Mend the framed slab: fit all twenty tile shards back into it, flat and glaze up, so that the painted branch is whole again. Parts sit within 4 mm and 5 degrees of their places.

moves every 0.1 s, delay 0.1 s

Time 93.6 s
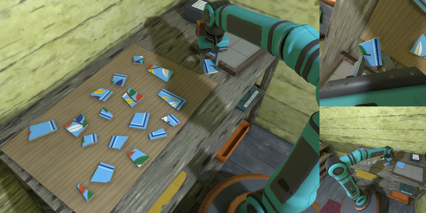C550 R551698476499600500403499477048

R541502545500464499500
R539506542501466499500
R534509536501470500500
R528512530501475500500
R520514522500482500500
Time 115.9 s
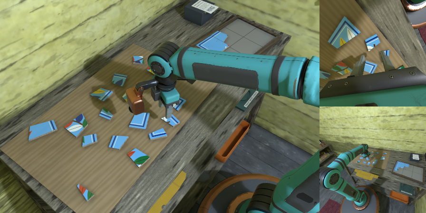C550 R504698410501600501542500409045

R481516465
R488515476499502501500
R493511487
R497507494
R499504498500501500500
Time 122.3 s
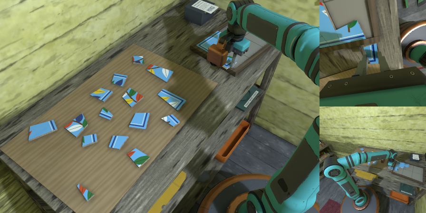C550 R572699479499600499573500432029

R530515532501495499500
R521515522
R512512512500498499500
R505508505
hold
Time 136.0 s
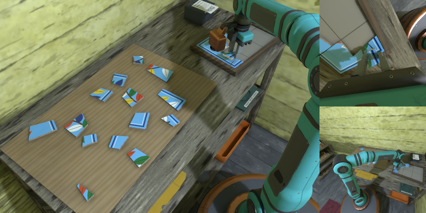C550 R580700494499600500547500412032

R536513520500491499500
R525513514501494499500
R514509508
R507506503
R502503501500499500500
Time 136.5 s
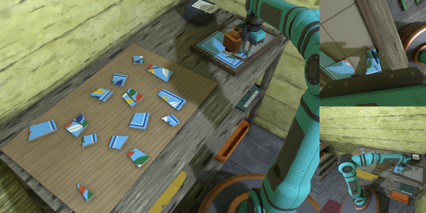C550 R593705502500600500557500418032

hold
R500500499
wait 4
R499499498
hold
hold
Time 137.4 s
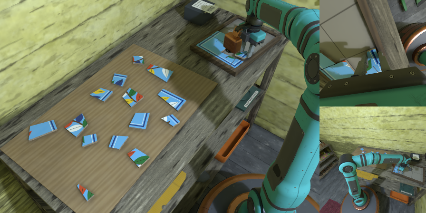C550 R593706502500600500557500418032

R499498498
hold
hold
hold
R500501499
R501502499
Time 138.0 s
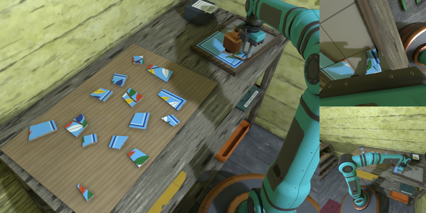C550 R593706502500600500557500418032

R501504499
R500505498
R500504497
R500503496
R500501496
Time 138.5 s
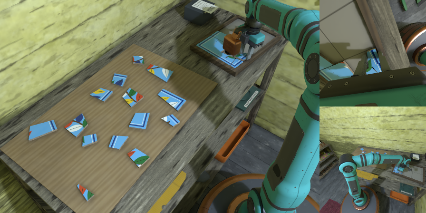C550 R593708501500600500557500418032

hold
R500500498
hold
hold
hold
R500498498500500500510
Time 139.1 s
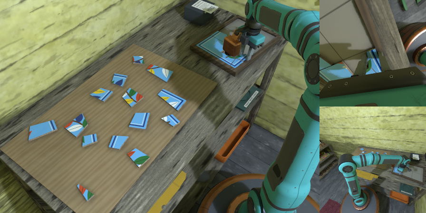C550 R593709501500600500557500418032

R500498498500500500506
hold
R500499499
R500498499
R500493499
R500486499
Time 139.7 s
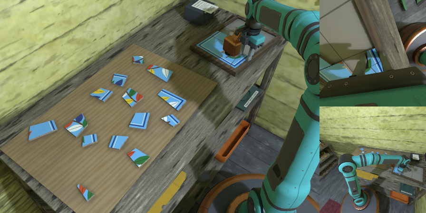C550 R593709501500600500557500418038

R500481499
R500480499
R500486499
R500492499
hold
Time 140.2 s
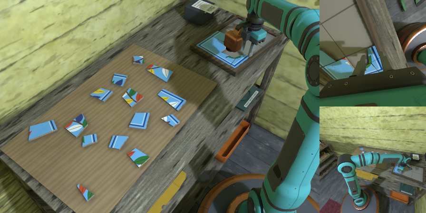C550 R593703501500600500557500418038

hold
hold
R499495498500500500535
R496492496
R487488492501499500500
R478486487
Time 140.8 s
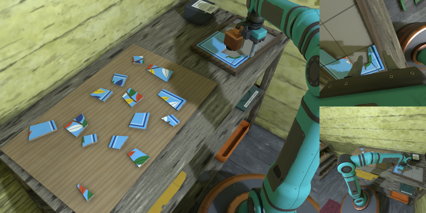C550 R592702500500600499557500418066

R465485479500498500500
R454485473500497500500
R443487468500496500500
R436488464500496500500
R432490461500495501500
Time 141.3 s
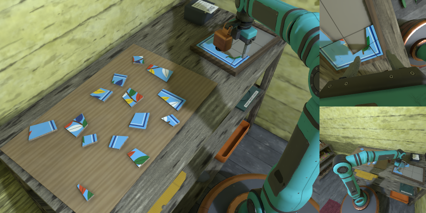C550 R578696492501600500560500420073

R429492460500495501500
R428493459500495501500
R427495459500495501500
R428495459499495501500
R428496459499495501500
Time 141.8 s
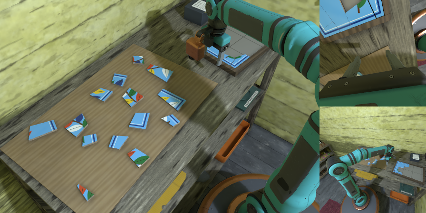C550 R546693474501600501566500425073

R428497459499495501500
R427498459500495501500
R427498459500495501500
R427499459500496501500
R427500459499496501500
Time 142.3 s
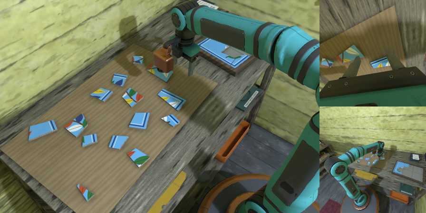C550 R519692459501600501570500429073

R427501460499495501500
R427501460499495501500
R427502460500495501500
R428503459500495501500
R428504459500495501500
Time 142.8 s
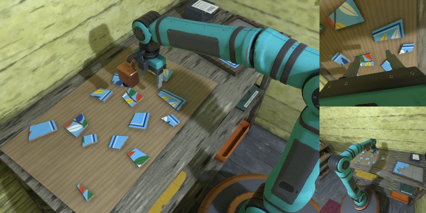C550 R489693443501600500575500434073

R428505460499495501500
R427506460499495501500
R428507461499495501500
R429508461500495500500
R432510462500496500500
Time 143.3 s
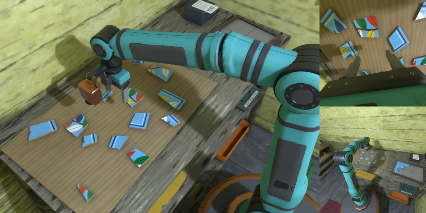C550 R459695426500600500579500439073

R436512464500496501500
R444514469499496501500
R453515475
R466515482499498501500
R477514487
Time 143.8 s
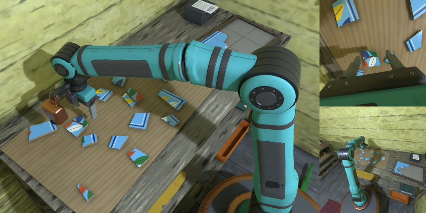C550 R433700411501600500583500444073

R488510493500499501500
R494507497
R498504499
hold
hold
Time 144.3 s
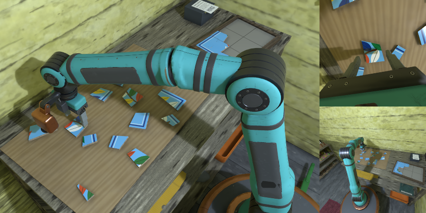C550 R427705408500600500583500445073

hold
hold
hold
R502498501
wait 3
R502499500
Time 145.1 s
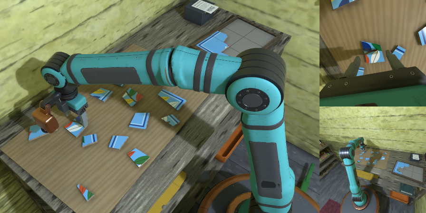C550 R427705408500600500583500445073

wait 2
R502503500
R502507500
R502513500
R501516500
R501514500
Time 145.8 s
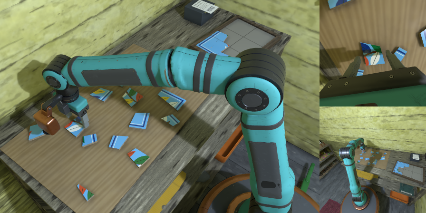C550 R428709408500600500583500445073

R501510500
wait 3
R501499500
hold
hold
R501498500500500500481
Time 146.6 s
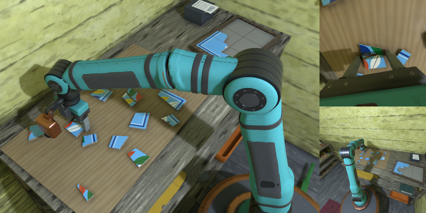C550 R427712408500600500583500445073

hold
hold
hold
R501497500
R501493500500500500495
R501488500
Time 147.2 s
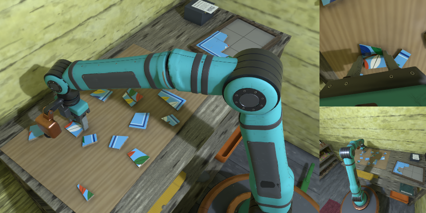C550 R427712408500600500583500445058

R502484500
R502485500
R501489500
hold
hold
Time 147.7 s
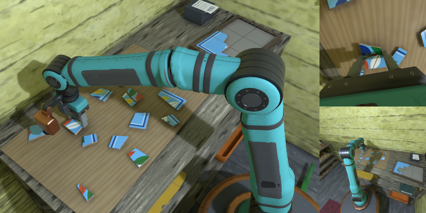C550 R428708408500600500583500445058

hold
R503494501
R506490503500501500500
R514486508500504500500
R524484514500507500500
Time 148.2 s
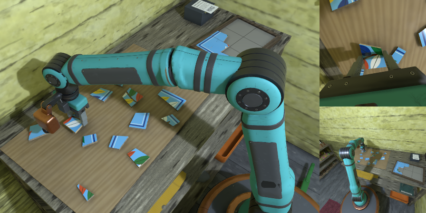C550 R428706409500600500583500444058

R537483522500511500500
R549483530500515500500
R559484536500518500500
R566487541500520500500
R570489544501521500500
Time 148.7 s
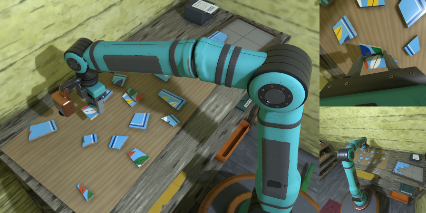C550 R445700420500600500571500430058

R572490545501522500500
R573492545501522500500
R574493545500522500500
R574495545500522499500
R573495546500523499500
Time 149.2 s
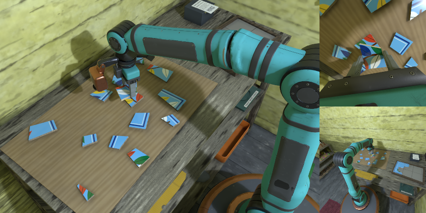C550 R475697439499600499546500411058

R573497546501523499500
R573496546501522499500
R574498545501522499500
R574498545501522499500
R574499546501523499500
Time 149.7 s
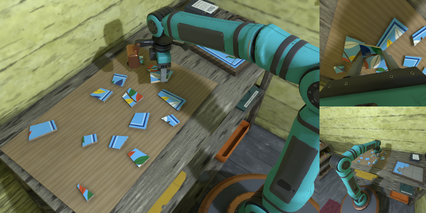C550 R505696458499600499515500401058

R573500546501522499500
R573501546500522499500
R573501545500522500500
R573502546501523500500
R573503546501522499500
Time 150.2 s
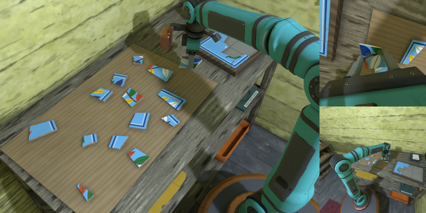C550 R535696477499600499482499402058

R573505546501522499500
R572506545500522499500
R570507543500522499500
R567508541501520499500
R560511537501518499500
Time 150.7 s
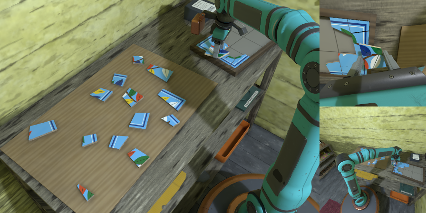C550 R564699496499600499452499412058

R552512532501515499500
R539512524500512499500
R528511517500508499500
R516510510500505499500
R508507505
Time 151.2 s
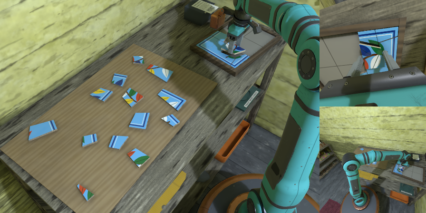C550 R582704508499600500436499423058

hold
R501501500
hold
hold
hold
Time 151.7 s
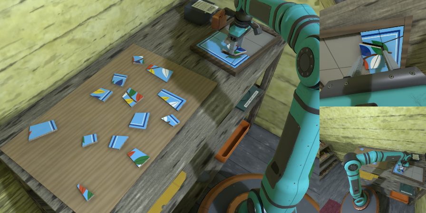C550 R583706509500600500435500424058

hold
hold
hold
R499498497
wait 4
R500501499
R500503499
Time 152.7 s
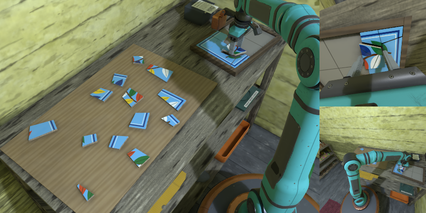C550 R583706509500600500435500424058

R500504498
R499504498
R498504497
R498503497
R498501497
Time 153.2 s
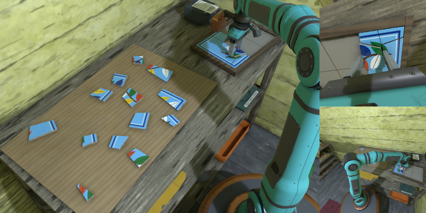C550 R583708508500600500435500424058

R498500497
hold
hold
hold
R500499499500500500510
R500499499500500500506
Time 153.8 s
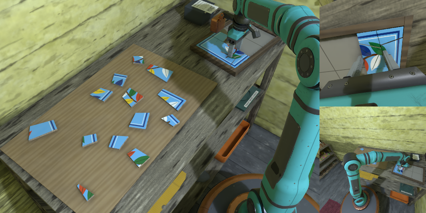C550 R582709508500600500435500424058

hold
hold
R500497498
R500492498
R500486499
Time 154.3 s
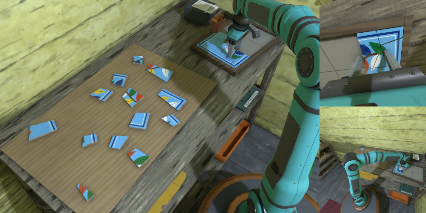C550 R582709508500600500435500424064

R500481499
R500480499
R500485499
hold
hold
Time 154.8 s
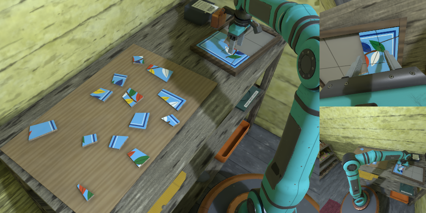C550 R582703508500600500435500424064

hold
R499495497501500500494
R497491494
R491487487
R484485479
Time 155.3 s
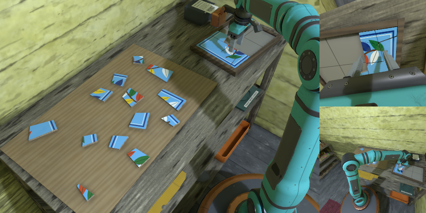C550 R582701507500600500435500424058

R474485467
R467485456500501500500
R459486446
R455487440
R451490436
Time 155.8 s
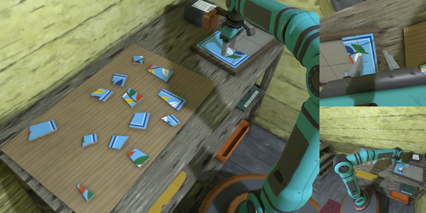C550 R569696491500600500435501424058

R450492434
R449494433
R449495432
R449496432499501501500
R449497432
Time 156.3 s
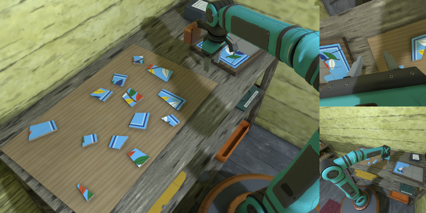C550 R549693464501600501435501424058

R449498433
R448499433
R448500433
R448501433
R449501433
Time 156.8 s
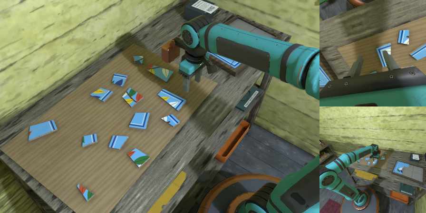C550 R527693436501600501434501425058

R449502433499501501500
R449504433
R448505433
R448507433
R449508434
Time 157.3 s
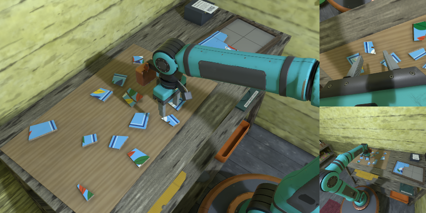C550 R506694409500600501434501425058

R451510436
R454512440
R459514446499501500500
R465516455
R474517466
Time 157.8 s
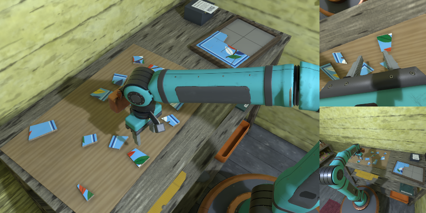C550 R487699384501600501433501426058

R483516477
R491512487
R496508494500500501500
hold
hold
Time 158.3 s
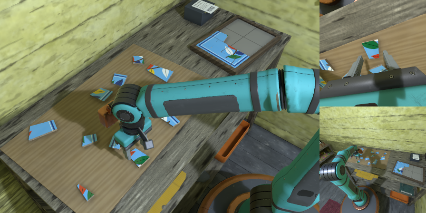C550 R481705376500600500433501426058

hold
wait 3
R502499501
hold
hold
hold
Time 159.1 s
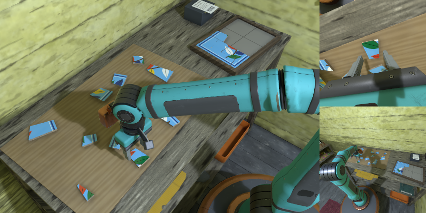C550 R482706376500600500433500426058

hold
R502503500
R502508500
R502514500
R502516500
R501515500
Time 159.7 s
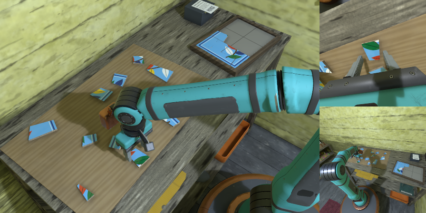C550 R482709376500600500433500426058

R501510500
R501505500
hold
hold
hold
R501499499500500500481
